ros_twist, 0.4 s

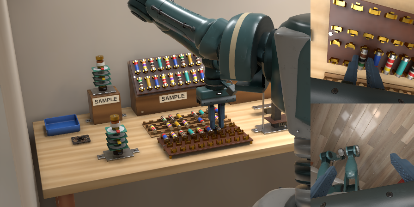R 306 -294 289, 0 0 -100, 0 -100 0, 110. L 341 422 39, 0 0 -100, -71 71 0, 17. Base. Camera -1017 -179 648, 81 48 -34, 49 -87 -7

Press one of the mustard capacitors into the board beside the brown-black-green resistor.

right_twist: {linear: {x: 0.000, y: 0.000, z: 0.000}, angular: {x: 0.00, y: 0.00, z: 0.00}}
right_gripper: {position: 0.110}
left_twist: {linear: {x: 0.036, y: 0.092, z: 0.043}, angular: {x: 0.00, y: 0.00, z: 0.00}}
left_gripper: {position: 0.017}
cmd_vel: {linear: {x: 0.000, y: 0.000}, angular: {z: 0.000}}
